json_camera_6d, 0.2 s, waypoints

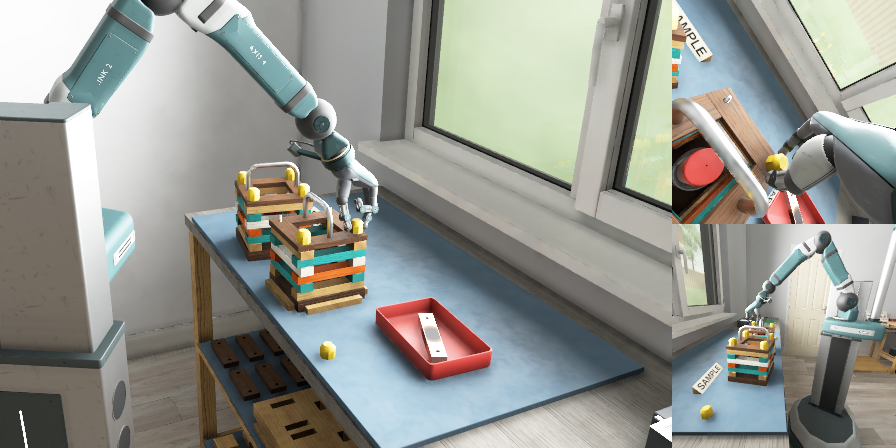R 41 -2 1412, -2 98 19, 81 -9 58, 14, tips 15 26 125, 16 66 125, 6 43 73. Base. Camera 714, 3 -92 -38
{"arm": {"position": [0.041, -0.002, 1.412], "rotation": [-0.583, -0.164, 0.796, 0.812, -0.090, 0.576], "gripper": 0.014, "thumb": [0.015, 0.026, 0.125], "index": [0.016, 0.066, 0.125], "middle": [0.006, 0.043, 0.073]}, "base": [0.000, 0.000, 0.000]}

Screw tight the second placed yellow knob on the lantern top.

{"arm": {"position": [0.042, -0.002, 1.413], "rotation": [-0.639, -0.103, 0.762, 0.769, -0.115, 0.629], "gripper": 0.000, "thumb": [0.017, 0.048, 0.118], "index": [0.019, 0.048, 0.119], "middle": [0.006, 0.043, 0.070]}, "base": [0.000, 0.000, 0.000]}
